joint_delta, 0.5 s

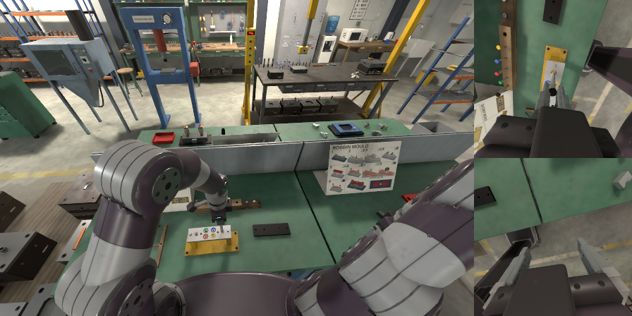R joints 60 15 19 106 0 40 -60, 239 -500 258, 0 0 -100, 0 -100 0, 94. L joints -26 8 25 117 1 30 -61, 336 55 234, 0 -1 -100, -100 -7 0, 16. Torso joints 828. Base. Camera 24 -4 859, 72 -1 -69, -2 -100 0

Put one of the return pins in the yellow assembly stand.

L497513512499502477501484 B500500500
